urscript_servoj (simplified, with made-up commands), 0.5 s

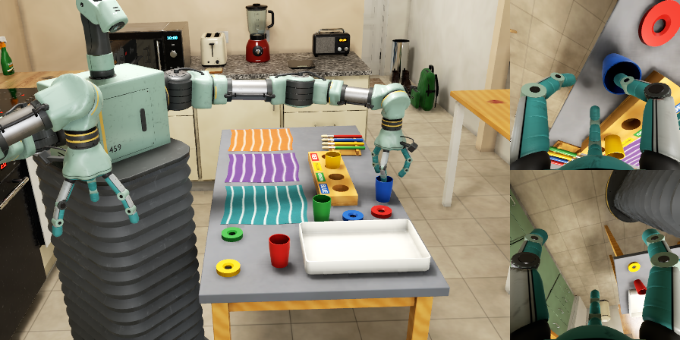R joints 101 56 -73 132 -116 132 121, 342 -248 252, 0 0 -100, 0 100 0, 142, tips 0 -82 147, 71 41 147, -71 41 147. L joints 81 57 -81 34 -127 105 -133, 510 646 70, 0 0 -100, 23 -97 0, 66, tips 0 40 147, 35 -21 146, -36 -21 147. Torso joints 391. Base. Camera 1195 -689 739, -62 67 -41, 74 67 -3
right: servoj([1.7695, 0.9840, -1.2825, 2.2981, -2.0242, 2.3076, 2.1060])
right: rq_move(0)
right: set_thumb([0.000, -0.082, 0.147])
right: set_index([0.071, 0.041, 0.147])
right: set_middle([-0.071, 0.041, 0.147])
left: servoj([1.4195, 0.9971, -1.4133, 0.5914, -2.2131, 1.8284, -2.3289])
left: rq_move(137)
left: set_thumb([0.000, 0.040, 0.147])
left: set_index([0.035, -0.021, 0.146])
left: set_middle([-0.036, -0.021, 0.147])
set_torso([0.391])
set_base([0.000, 0.000, 0.0000])

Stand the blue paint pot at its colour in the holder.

left: servoj([1.4847, 1.0229, -1.4446, 0.7029, -2.2489, 1.8988, -2.2752])
left: rq_move(119)
left: set_thumb([0.000, 0.046, 0.147])
left: set_index([0.039, -0.023, 0.147])
left: set_middle([-0.039, -0.023, 0.147])
set_base([0.000, 0.000, -0.0001])
